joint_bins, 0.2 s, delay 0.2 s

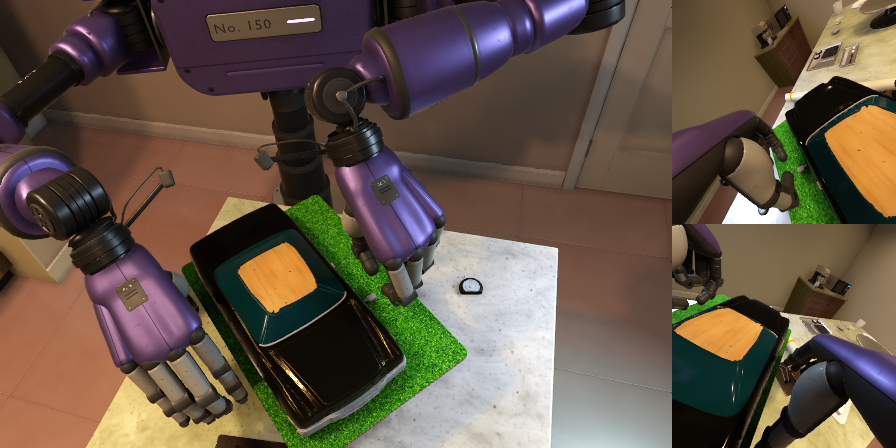R joints 93 31 -76 88 -101 67 -148, 868 -89 148, -10 15 -98, 87 49 -1, 168, tips 26 -19 216, 37 182 218, 7 183 219, -22 184 213, -49 181 180. L joints 119 32 -103 105 77 -93 104, 776 218 185, -4 -3 -100, -84 -55 5, 10, tips 29 -56 196, 33 -108 198, 8 -76 130, -17 -71 116, -38 -68 104. Torso joints 419. Camera 1324 197 971, -66 -6 -75, 2 100 -9

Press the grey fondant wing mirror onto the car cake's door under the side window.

128 128 128 128 128 128 128 255 128 128 128 128 128 128 128 128 128 128 128 128 128 128 128 127 127 128 127 128 128 128 15 128 128 128 128 128 128 128 128 128 128 128 128 128 128 128 128
